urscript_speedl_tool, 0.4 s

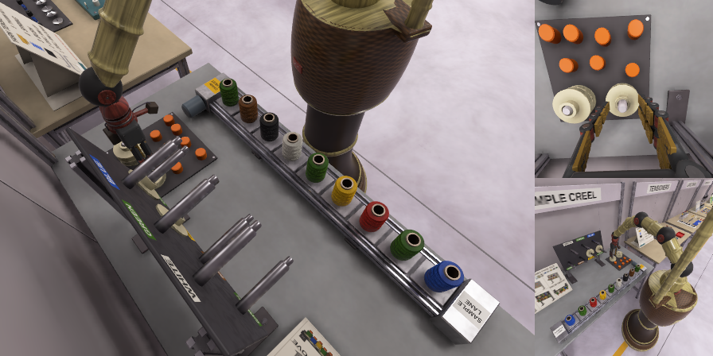R -370 731 488, -3 100 -2, 66 0 -75, 58. Base. Camera 820, -2 86 50, 100 2 0

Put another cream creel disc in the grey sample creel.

speedl(in_tool([-0.021, -0.005, 0.002, 0.00, 0.09, 0.00]), a=5)
rq_move(143)
set_base([0.000, 0.000, 0.000])
